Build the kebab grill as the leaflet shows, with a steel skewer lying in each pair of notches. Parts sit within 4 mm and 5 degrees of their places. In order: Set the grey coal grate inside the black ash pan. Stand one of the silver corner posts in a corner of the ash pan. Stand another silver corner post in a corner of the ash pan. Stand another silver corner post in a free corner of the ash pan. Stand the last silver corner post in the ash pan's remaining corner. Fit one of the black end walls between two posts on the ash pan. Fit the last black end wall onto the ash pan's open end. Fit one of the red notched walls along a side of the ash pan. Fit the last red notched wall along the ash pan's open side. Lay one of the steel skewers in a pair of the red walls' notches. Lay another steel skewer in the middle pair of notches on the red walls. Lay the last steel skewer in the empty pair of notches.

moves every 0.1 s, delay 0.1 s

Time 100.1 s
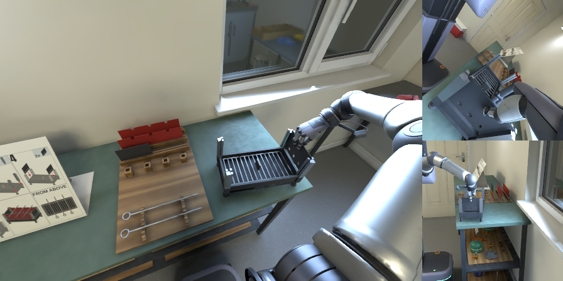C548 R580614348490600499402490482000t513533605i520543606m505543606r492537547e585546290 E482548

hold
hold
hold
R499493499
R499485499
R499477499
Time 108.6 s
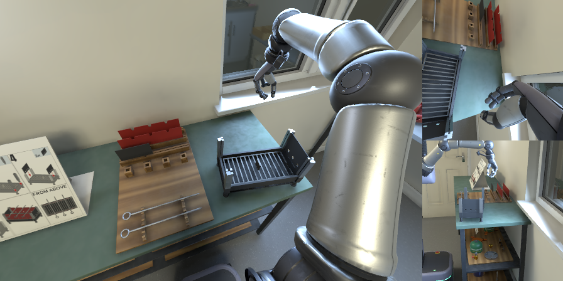C548 R545577375546587480435548558013t513526604i520552605m506552606r492534555e550527298 E482548

R394508525522523502500e447507509
R389512518522520507500e449509506
R388515510521516512500e452511504
R388518501518513516500e455512502
R392519493515511518500e458513500
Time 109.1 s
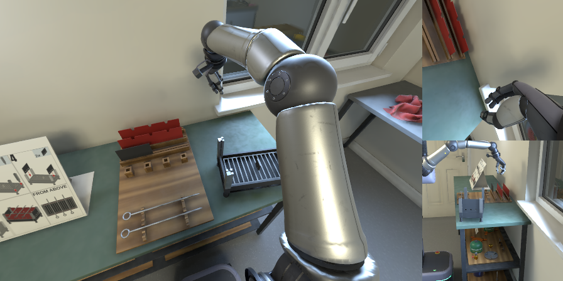C548 R502581385539592493458525587013t513526604i520552605m506552606r492534555e529530302 E482548

R398519487512509519500e461514499
R406518482509506520500e465513497
R416517479507504519500e470513496
R429515478504503518500e475511496
R442512479502502515500e480510497
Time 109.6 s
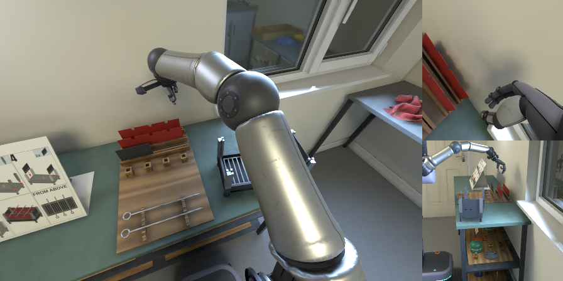C548 R460589381514599505466500594013t513526604i520552605m506552606r492534555e513536301 E482548

R456510483501502512500e485508497
R470506487501501508500e489505498
R483503492
R493501496500500502500
R498500498
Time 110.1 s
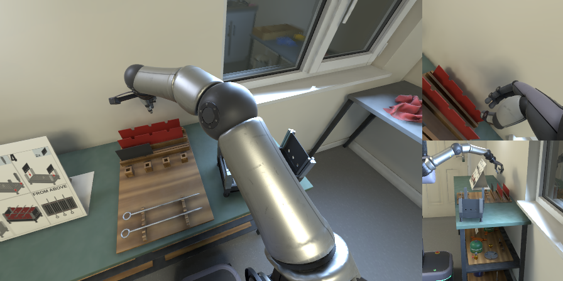C548 R442593375499600507469493595013t513526604i520552605m506552606r492534555e506539300 E482548

hold
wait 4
R501499498
hold
hold
hold
